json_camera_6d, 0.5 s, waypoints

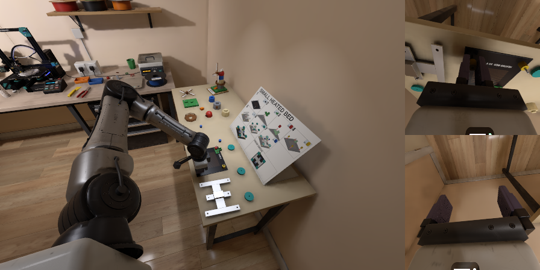R 218 472 269, 0 71 70, -30 -67 68, 94. L -15 160 723, 1 71 71, -26 -68 68, 15. Base. Head 73 45. Camera 1462, 0 -71 -70
{"right": {"position": [0.218, 0.472, 0.269], "rotation": [-0.953, 0.215, -0.215, -0.304, -0.668, 0.679], "gripper": 0.094}, "left": {"position": [-0.015, 0.160, 0.723], "rotation": [-0.966, 0.187, -0.180, -0.259, -0.681, 0.685], "gripper": 0.015}, "base": [0.000, 0.000, 0.000], "head": [1.272, 0.780]}

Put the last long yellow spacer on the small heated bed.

{"right": {"position": [0.218, 0.472, 0.269], "rotation": [-0.953, 0.216, -0.215, -0.305, -0.668, 0.679], "gripper": 0.094}, "left": {"position": [-0.014, 0.169, 0.732], "rotation": [-0.966, 0.187, -0.179, -0.259, -0.681, 0.685], "gripper": 0.000}, "base": [0.000, 0.000, 0.000], "head": [1.271, 0.780]}
